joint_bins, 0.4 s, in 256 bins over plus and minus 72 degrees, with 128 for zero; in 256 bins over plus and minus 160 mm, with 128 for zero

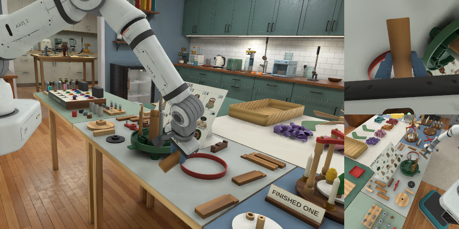R joints 26 57 86 42 53 99, 638 -144 91, 12 53 -84, -46 78 43, 35. Torso joints 533. Base. Camera 396 -820 428, 29 92 -26, 96 -28 7

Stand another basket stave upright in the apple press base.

130 117 166 181 134 65 58 128 128 128 128
